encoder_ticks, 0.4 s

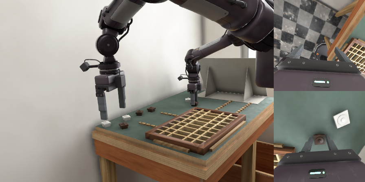R joints 86 29 -126 37 -62 27 -86, 619 -393 50, 0 0 -100, 22 -98 0, 49. L joints 136 57 -142 99 -75 21 143, 477 373 236, 0 0 -100, 31 -95 0, 110. Torso joints 765. Base. Camera -97 867 462, 67 -71 -22, -74 -67 -8
3031,2379,616,2473,1343,2352,1066,49,3593,2692,430,3178,1198,2288,3671,110,765,0,0,2048

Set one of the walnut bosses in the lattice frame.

3032,2378,617,2472,1340,2352,1069,10,3593,2692,430,3177,1198,2288,3671,110,765,0,0,2048
